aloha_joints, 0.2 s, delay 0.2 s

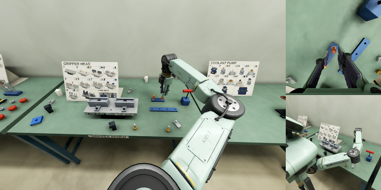R joints 54 99 -85 79 -82 97 87, 800 -138 82, 0 0 -100, -87 -50 0, 27. Torso joints 621. Base. Head 1 41. Camera 240 2 539, 76 2 -65, 2 -100 0
[0.934, 1.729, -1.475, 1.379, -1.436, 1.696, 1.511, 0.23, 0.621, 0.000, 0.000, 0.000, 0.025, 0.714]

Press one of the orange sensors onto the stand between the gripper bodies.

[0.937, 1.717, -1.483, 1.386, -1.445, 1.684, 1.514, 0.23, 0.621, 0.000, 0.000, 0.000, 0.026, 0.714]
